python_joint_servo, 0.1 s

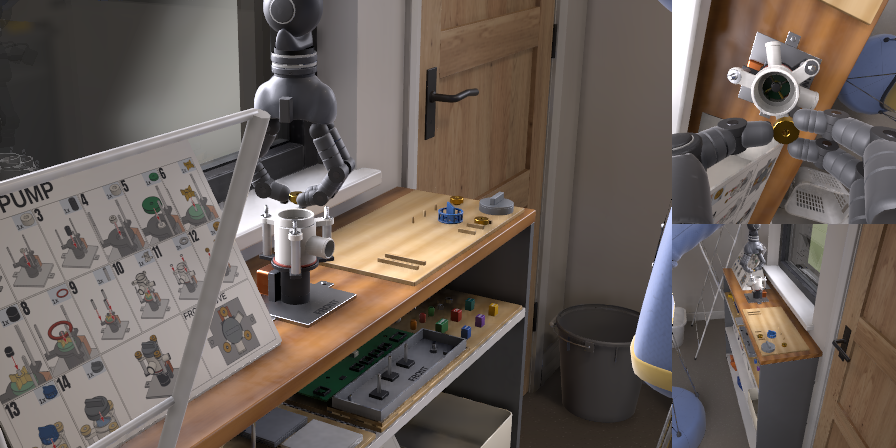R joints 127 -2 -109 100 -63 33 -7, 618 230 1024, 0 -1 -100, -93 -36 0, 15, tips 0 -21 158, 15 18 160, -15 15 160. Torso joints 579. Camera -175 1274 1427, 54 -78 -32, -82 -57 0
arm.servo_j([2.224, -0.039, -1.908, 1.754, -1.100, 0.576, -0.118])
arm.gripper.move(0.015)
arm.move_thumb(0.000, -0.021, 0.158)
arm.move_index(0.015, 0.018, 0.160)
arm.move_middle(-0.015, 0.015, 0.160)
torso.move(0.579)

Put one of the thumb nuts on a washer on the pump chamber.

arm.servo_j([2.210, -0.062, -1.900, 1.748, -1.095, 0.562, -0.103])
arm.gripper.move(0.001)
arm.move_thumb(0.000, -0.017, 0.157)
arm.move_index(0.015, 0.014, 0.158)
arm.move_middle(-0.015, 0.014, 0.160)
